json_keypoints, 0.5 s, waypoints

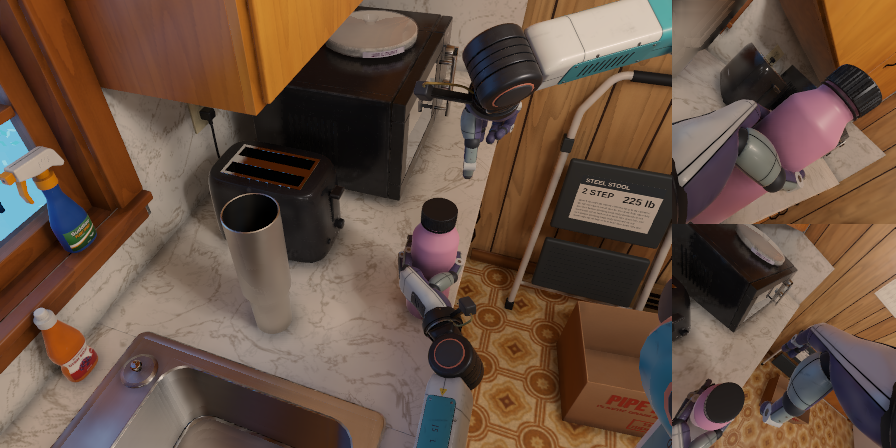R 352 -392 350, 0 0 -100, 7 -100 0, 80, tips 15 0 122, 24 95 122, 6 96 123, -9 32 78, -19 32 70. L 381 -363 140, -13 -99 0, -99 13 0, 65, tips 17 -11 122, 21 -98 121, 4 -83 123, -12 -87 120, -29 -98 100. Camera 306 257 809, 29 -65 -70, -93 -36 -4
{"right": {"points": [352.2, -392.1, 469.8, 348.7, -342.1, 349.8, 356.1, -442.3, 349.9], "thumb": [14.5, -0.1, 121.7], "index": [23.7, 95.1, 121.6], "middle": [6.3, 95.5, 122.7], "ring": [-8.5, 31.5, 78.2], "little": [-18.6, 32.0, 70.3]}, "left": {"points": [395.8, -243.9, 140.2, 338.6, -357.6, 139.6, 422.8, -368.3, 139.9], "thumb": [16.5, -10.9, 122.0], "index": [21.3, -98.2, 120.7], "middle": [4.0, -83.4, 123.3], "ring": [-12.5, -86.6, 119.7], "little": [-28.7, -98.4, 100.1]}}

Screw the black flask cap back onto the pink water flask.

{"right": {"points": [337.9, -408.2, 469.4, 334.3, -358.6, 349.2, 341.6, -458.8, 349.6], "thumb": [15.1, -0.1, 121.5], "index": [23.8, 95.1, 121.6], "middle": [6.3, 96.1, 122.8], "ring": [-8.5, 31.4, 78.0], "little": [-18.3, 32.1, 70.5]}, "left": {"points": [394.5, -244.2, 138.9, 335.1, -357.9, 139.0, 425.5, -368.7, 138.6], "thumb": [15.6, -7.1, 121.9], "index": [21.8, -102.8, 119.6], "middle": [4.3, -86.5, 123.3], "ring": [-12.4, -89.9, 119.7], "little": [-28.8, -101.1, 98.2]}}
